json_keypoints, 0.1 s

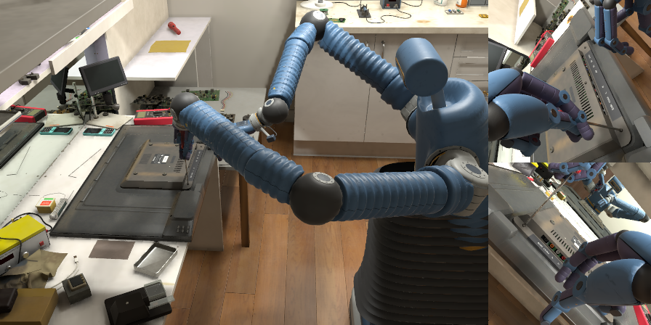R 766 -14 85, 34 4 -94, 93 13 34, 35, tips 15 17 144, 24 66 142, 7 66 142, -8 32 70. L 880 122 170, 16 3 -99, -23 97 -1, 0, tips 14 -49 143, 23 -36 139, 5 -46 142, -9 -36 58. Camera 532 1428 952, 10 -85 -52, -99 -11 -3
{"right": {"points": [725.7, -19.1, 197.7, 741.1, -17.5, 75.6, 791.8, -10.3, 94.3], "thumb": [15.2, 16.6, 144.4], "index": [23.6, 66.2, 142.3], "middle": [6.7, 66.0, 141.7], "ring": [-8.4, 31.6, 70.0]}, "left": {"points": [861.2, 118.2, 288.8, 877.7, 131.6, 170.2, 882.3, 112.1, 170.4], "thumb": [14.4, -48.8, 142.6], "index": [23.3, -35.7, 139.4], "middle": [4.8, -45.5, 142.3], "ring": [-8.8, -36.0, 57.6]}}

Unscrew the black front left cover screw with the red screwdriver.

{"right": {"points": [725.3, -18.7, 199.4, 741.0, -17.0, 77.4, 791.7, -9.7, 96.2], "thumb": [15.3, 16.7, 144.4], "middle": [6.6, 65.6, 141.9], "ring": [-8.3, 31.4, 69.8]}, "left": {"points": [856.5, 109.1, 283.9, 867.1, 127.3, 165.4, 878.4, 110.9, 165.6], "thumb": [18.4, -75.9, 133.6], "index": [17.8, -27.6, 134.7], "middle": [4.1, -25.9, 131.7], "ring": [-8.8, -35.8, 58.2]}}
